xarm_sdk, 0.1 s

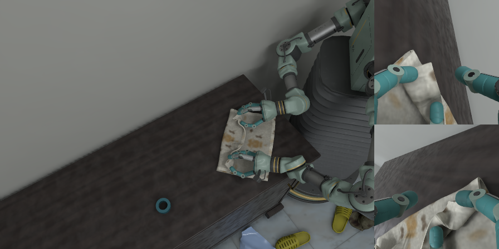R 483 213 872, 93 24 -29, -21 -30 -93, 51, tips 0 -33 146, 29 17 147, -29 16 146. L 481 436 874, 96 -2 -28, 28 9 96, 51, tips 0 33 147, 29 -17 146, -29 -17 147. Camera 462 896 1908, 20 -48 -85, -96 -26 -9
right.set_servo_cartesian([483.1, 213.2, 871.8, -107.0, -13.1, -71.7])
right.set_gripper_position(305)
right.move_thumb(0.0, -33.4, 146.2)
right.move_index(29.2, 16.7, 146.5)
right.move_middle(-29.2, 16.4, 146.4)
left.set_servo_cartesian([481.4, 436.2, 873.5, 106.2, 5.5, 90.3])
left.set_gripper_position(303)
left.move_thumb(0.0, 33.0, 146.7)
left.move_index(28.8, -16.8, 146.3)
left.move_middle(-29.1, -16.7, 146.6)

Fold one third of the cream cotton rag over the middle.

right.set_servo_cartesian([479.2, 210.2, 872.1, -107.4, -12.7, -71.6])
right.set_gripper_position(303)
right.move_thumb(0.0, -34.1, 146.4)
right.move_index(28.2, 16.7, 146.5)
right.move_middle(-29.6, 16.8, 145.9)
left.set_servo_cartesian([478.1, 440.0, 873.6, 106.7, 5.3, 90.3])
left.set_gripper_position(301)
left.move_thumb(0.0, 33.1, 146.6)
left.move_index(28.9, -16.8, 146.2)
left.move_middle(-28.2, -16.8, 146.4)
